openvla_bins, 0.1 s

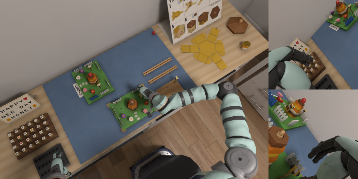R 44 19 1039, -11 7 99, -65 -76 -1, 38, tips 12 14 104, 20 64 105, 5 65 105. L -293 317 787, 0 32 95, 53 80 -28, 81, tips 13 10 103, 18 -89 104, 3 -89 105. Base. Camera 1098, 0 -32 -95

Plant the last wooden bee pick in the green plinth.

142 120 125 128 127 130 120 128 128 128 128 128 128 128 128 128 128 128 128 128 128 128 255 128 128 128 128 128 128 128 128 128 128 128 128
